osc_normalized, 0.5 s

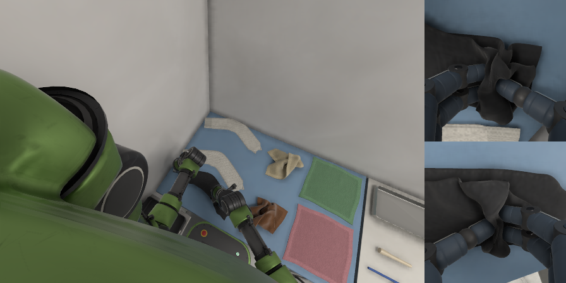R 289 102 818, 0 0 -100, -40 -92 0, 4, tips 0 -9 137, 12 12 141, -12 13 141. L 324 324 818, 0 0 -100, -36 93 0, 6, tips 0 9 138, 12 -14 142, -12 -13 142. Base. Head 29 60. Camera 90 33 1757, 44 24 -86, 48 -88 0

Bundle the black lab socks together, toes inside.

[-0.018, -0.036, 0.000, 0.000, 0.000, 0.000, 0.76, 0.000, -0.045, 0.030, 0.000, 0.027, 0.023, 0.000, 0.024, 0.021, -0.014, 0.034, 0.004, 0.000, 0.000, 0.000, 0.74, 0.000, 0.047, 0.029, 0.000, -0.026, 0.023, 0.000, -0.024, 0.022, 0.000, 0.000, 0.000, 0.000, 0.000]
